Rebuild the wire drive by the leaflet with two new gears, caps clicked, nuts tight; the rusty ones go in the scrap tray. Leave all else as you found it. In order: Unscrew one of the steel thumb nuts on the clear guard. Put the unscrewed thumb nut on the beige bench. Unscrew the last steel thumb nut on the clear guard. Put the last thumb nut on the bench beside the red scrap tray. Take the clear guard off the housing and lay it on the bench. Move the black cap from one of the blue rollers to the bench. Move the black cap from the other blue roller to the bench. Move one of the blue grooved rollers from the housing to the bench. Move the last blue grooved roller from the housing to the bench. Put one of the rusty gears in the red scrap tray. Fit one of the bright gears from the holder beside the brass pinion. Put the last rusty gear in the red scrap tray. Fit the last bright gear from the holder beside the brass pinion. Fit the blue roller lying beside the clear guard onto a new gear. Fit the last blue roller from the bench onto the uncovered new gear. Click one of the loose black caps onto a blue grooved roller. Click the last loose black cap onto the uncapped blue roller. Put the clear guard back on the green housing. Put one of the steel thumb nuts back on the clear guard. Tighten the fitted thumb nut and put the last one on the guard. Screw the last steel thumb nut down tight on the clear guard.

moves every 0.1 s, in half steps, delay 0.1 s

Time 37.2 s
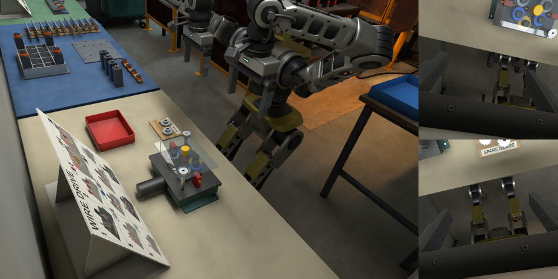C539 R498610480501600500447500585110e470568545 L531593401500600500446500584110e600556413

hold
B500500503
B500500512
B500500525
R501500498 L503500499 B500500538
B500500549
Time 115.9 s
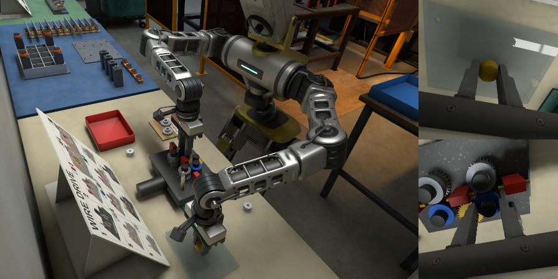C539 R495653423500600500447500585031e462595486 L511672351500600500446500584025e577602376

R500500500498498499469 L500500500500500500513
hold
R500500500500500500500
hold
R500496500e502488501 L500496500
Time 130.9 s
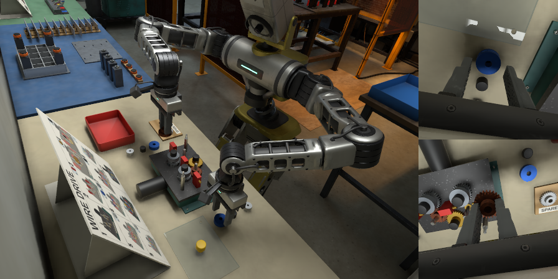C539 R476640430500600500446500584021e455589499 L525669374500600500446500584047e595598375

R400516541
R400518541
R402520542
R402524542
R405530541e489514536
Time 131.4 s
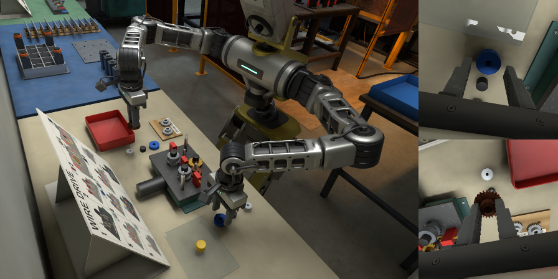C539 R450645442500600500446500584021e449594514 L525669374500600500446500584047e595598375

R407532538e492512531
R414540535
R425548533
R451548521
R477538509
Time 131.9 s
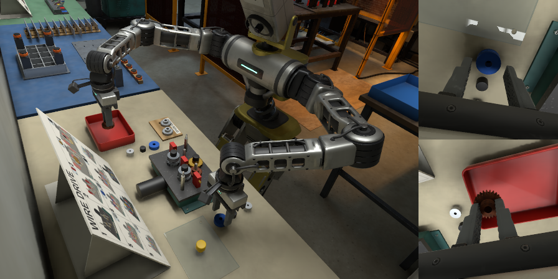C539 R426655452501600500446500584021e446599521 L525669374500600500446500584047e595598375

R496522502
hold
hold
R501498498
R501500498
R500508500
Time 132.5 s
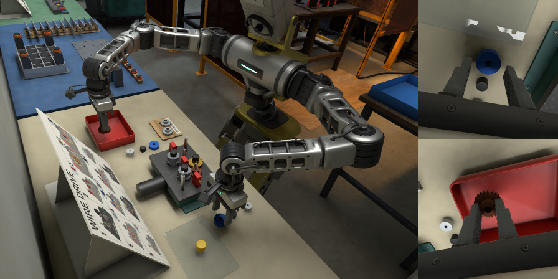C539 R423661453500600500446500584021e446601521 L525669374500600500446500584047e595598375

R500518500
R500528500
R500536500
R500540500
R500538500
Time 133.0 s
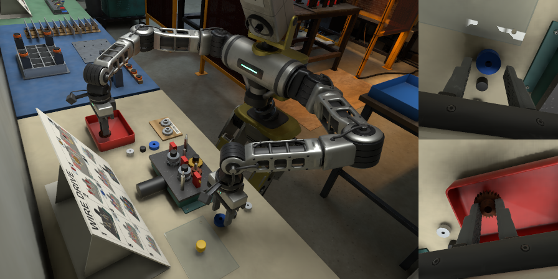C539 R423666453500600500446500584021e446604521 L525669374500600500446500584047e595598375

R501524498
R500510500500500500510
R500502500
hold
hold
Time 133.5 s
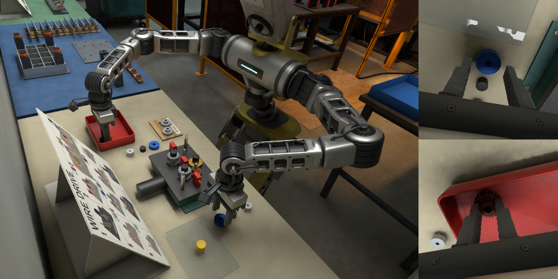C539 R423672453500600500446500584021e446607521 L525669374500600500446500584047e595598375

hold
hold
R502496501
R517478506
R537458512500500500503
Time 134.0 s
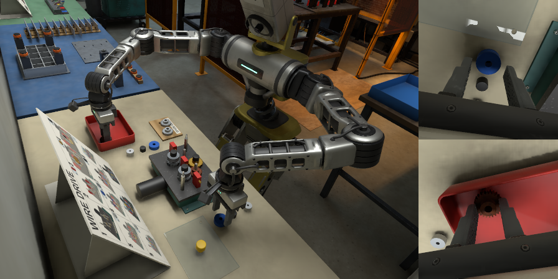C539 R423672453500600500446500584031e446606521 L525669374500600500446500584047e595598375

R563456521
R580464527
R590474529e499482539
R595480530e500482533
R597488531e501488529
